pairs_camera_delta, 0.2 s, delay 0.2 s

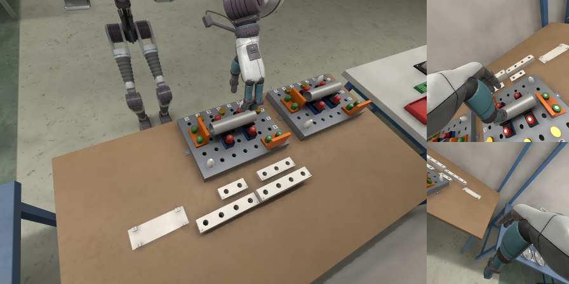R -605 -214 491, -9 52 85, 38 80 -46, 119, tips 21 -14 152, 30 130 154, 6 130 155. L 86 -144 610, -9 52 85, -43 -79 44, 61, tips 21 -17 153, 34 -99 155, 9 -99 155. Base. Camera 674, 9 -52 -85

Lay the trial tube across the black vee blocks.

R: position x=+0 y=+0 z=+0 thumb thumb_x=+0 thumb_y=+0 thumb_z=+0 index index_x=+0 index_y=+0 index_z=+0 middle middle_x=+0 middle_y=+0 middle_z=+0 | L: position x=+1 y=-8 z=-15 rotation rx=+0.1 ry=+0.1 rz=+0.0 grip=-1 thumb thumb_x=+0 thumb_y=+0 thumb_z=+0 index index_x=+0 index_y=+0 index_z=-1 middle middle_x=+0 middle_y=+0 middle_z=+0 | base forward=+0 left=+0 turn_left=+0.0
